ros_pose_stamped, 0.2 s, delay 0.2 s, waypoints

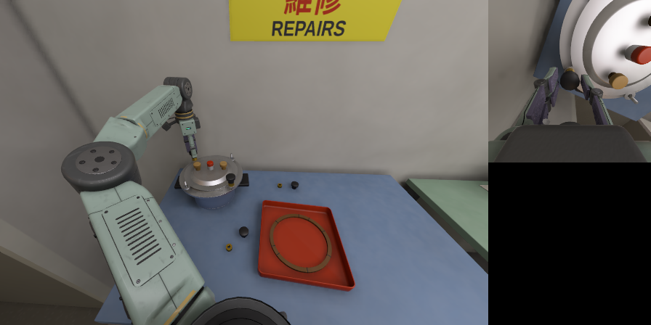R 827 186 181, 0 0 -100, -92 -38 0, 40. Base. Camera 242 -4 562, 79 -4 -61, -5 -100 0
pose: {position: {x: 0.8266, y: 0.1856, z: 0.1810}, orientation: {x: -0.831, y: 0.556, z: 0.000, w: 0.001}}
gripper: {position: 0.0400}
base: {forward: 0.0000, left: 0.0000, turn_left: 0.000}

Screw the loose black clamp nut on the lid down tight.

pose: {position: {x: 0.8261, y: 0.1859, z: 0.1805}, orientation: {x: -0.833, y: 0.553, z: 0.000, w: 0.000}}
gripper: {position: 0.0221}
base: {forward: -0.0005, left: 0.0000, turn_left: 0.000}
